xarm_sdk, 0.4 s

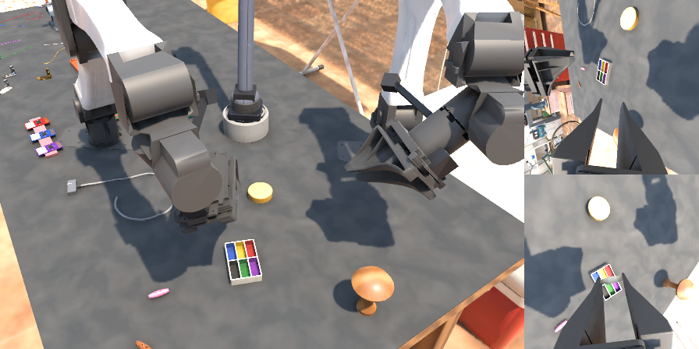R 332 15 119, -23 38 -90, -2 92 39, 29. L 300 202 148, 19 -70 -69, -18 67 -72, 26. Camera 820 103 575, -76 -6 -65, -8 100 0
right.set_servo_cartesian([332.0, 15.0, 119.1, 156.3, -11.9, -173.3])
right.set_gripper_position(328)
left.set_servo_cartesian([300.2, 202.5, 148.2, -133.6, 0.2, -164.6])
left.set_gripper_position(300)

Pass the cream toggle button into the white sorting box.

right.set_servo_cartesian([340.1, 30.2, 102.9, 162.3, 2.3, -142.0])
right.set_gripper_position(292)
left.set_servo_cartesian([300.7, 220.8, 150.2, -132.7, -0.4, -165.0])
left.set_gripper_position(293)
